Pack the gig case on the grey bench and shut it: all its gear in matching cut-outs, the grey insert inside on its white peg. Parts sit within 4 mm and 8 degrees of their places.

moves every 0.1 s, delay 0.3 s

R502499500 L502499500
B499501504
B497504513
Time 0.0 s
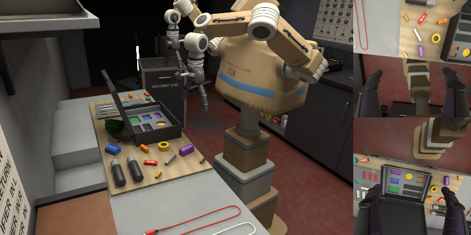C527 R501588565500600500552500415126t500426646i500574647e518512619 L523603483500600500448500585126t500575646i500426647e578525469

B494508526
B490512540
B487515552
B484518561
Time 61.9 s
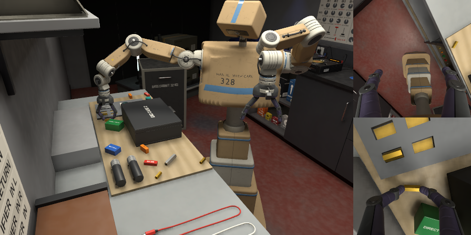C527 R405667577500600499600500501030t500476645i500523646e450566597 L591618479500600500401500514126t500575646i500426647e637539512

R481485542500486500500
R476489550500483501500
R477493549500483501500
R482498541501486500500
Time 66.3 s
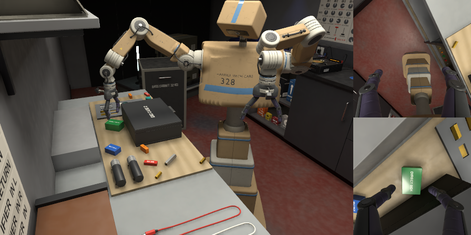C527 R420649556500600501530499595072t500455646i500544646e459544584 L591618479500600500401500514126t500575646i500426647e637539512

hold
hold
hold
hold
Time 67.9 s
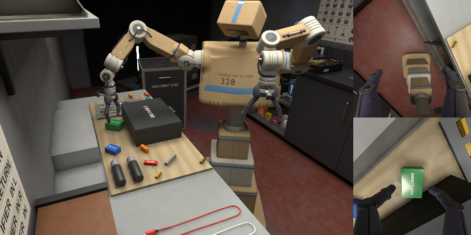C527 R419656556500600500531500595072t500455646i500544646e456548583 L591618479500600500401500514126t500575646i500426647e637539512

R501499501
hold
hold
Rt500505499i500494500
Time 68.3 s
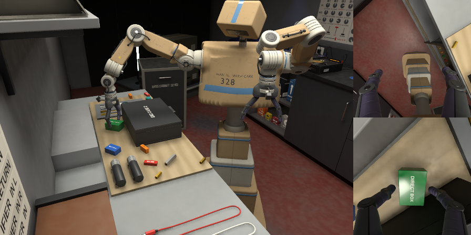C527 R420661556500600500531500595072t500455646i500544646e454552583 L591618479500600500401500514126t500575646i500426647e637539512

Rt500512499i500488500
Rt500512500
Rt500506499i500491499
Rt500513497i500479495
Rt500522494i500467490
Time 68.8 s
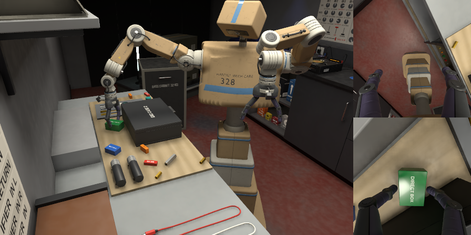C527 R420661556500600500531500595055t500464646i500536646e454552583 L591618479500600500401500514126t500575646i500426647e637539512

R501497501
R502489501
R502480500t500519495i500472492
R501473497500499500500t500518496i500474493
R501472493501498500500t500516497i500476494
R501479493i500477495
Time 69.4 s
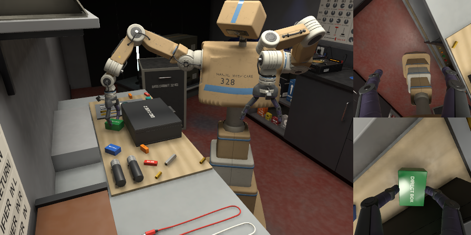C527 R420658555500600500531500595052t500465645i500534646e456550583 L591618478500600500401500514126t500575646i500426647e637539512

R501487495500498500500t500515497i500478495
hold
Rt500514497i500478495
Ri500479495
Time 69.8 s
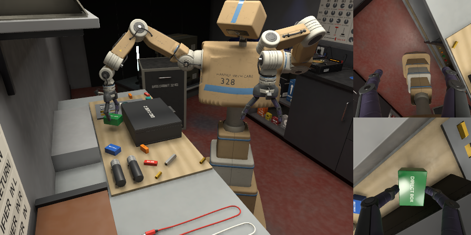C527 R420650553500600501528499596052t500465646i500534646e458545582 L591618478500600500401500514126t500575646i500426647e637539512

hold
R502496499
R502490494500499501500
R504482487500496501500
